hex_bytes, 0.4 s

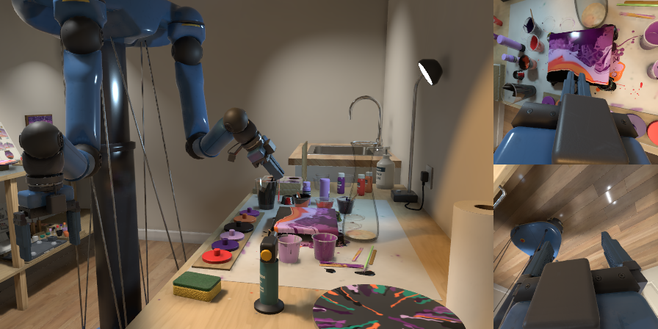R -413 294 791, 0 100 0, -58 0 -81, 94. L 99 222 1231, 60 77 22, -24 43 -87, 9. Base. Camera 426, 0 15 99, 100 1 0

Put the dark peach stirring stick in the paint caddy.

8008008008008008000006DD3718C270D7AE777FFF800800800
